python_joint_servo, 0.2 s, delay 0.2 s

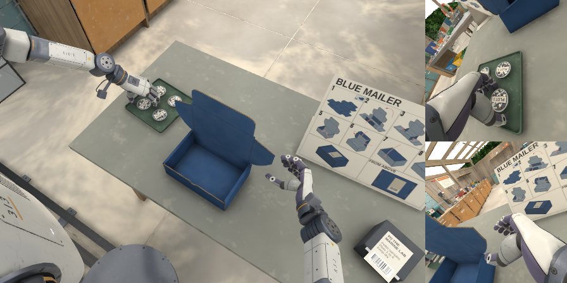R joints 53 49 -90 66 14 32 126, 614 -213 916, 1 93 -37, 100 -1 0, 60, tips 15 9 124, 21 84 125, 4 84 125, -13 85 121, -27 87 109. L joints 64 54 -107 68 -41 23 100, 558 358 799, 7 6 -100, -61 80 0, 70, tips 15 -4 124, 21 -88 125, 4 -89 125, -12 -90 121, -27 -89 109. Torso joints 807. Base. Camera 227 -311 1656, 38 35 -86, 67 -74 -1
right.servo_j([0.917, 0.861, -1.564, 1.150, 0.244, 0.556, 2.204])
right.gripper.move(0.060)
right.move_thumb(0.015, 0.009, 0.124)
right.move_index(0.021, 0.084, 0.125)
right.move_middle(0.004, 0.084, 0.125)
right.move_ring(-0.013, 0.085, 0.121)
right.move_little(-0.027, 0.087, 0.109)
left.servo_j([1.111, 0.947, -1.873, 1.193, -0.719, 0.393, 1.747])
left.gripper.move(0.070)
left.move_thumb(0.015, -0.004, 0.124)
left.move_index(0.021, -0.088, 0.125)
left.move_middle(0.004, -0.089, 0.125)
left.move_ring(-0.012, -0.090, 0.121)
left.move_little(-0.027, -0.089, 0.109)
torso.move(0.807)
base.move(0.000, 0.000, 0.000)

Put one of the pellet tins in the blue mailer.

right.servo_j([0.918, 0.860, -1.565, 1.148, 0.244, 0.557, 2.205])
right.move_thumb(0.016, 0.010, 0.124)
right.move_middle(0.004, 0.085, 0.125)
right.move_little(-0.028, 0.087, 0.109)
left.servo_j([1.109, 0.944, -1.876, 1.191, -0.721, 0.389, 1.748])
left.gripper.move(0.065)
left.move_thumb(0.015, -0.010, 0.124)
left.move_index(0.021, -0.082, 0.125)
left.move_middle(0.004, -0.084, 0.125)
left.move_ring(-0.012, -0.084, 0.121)
left.move_little(-0.028, -0.085, 0.109)
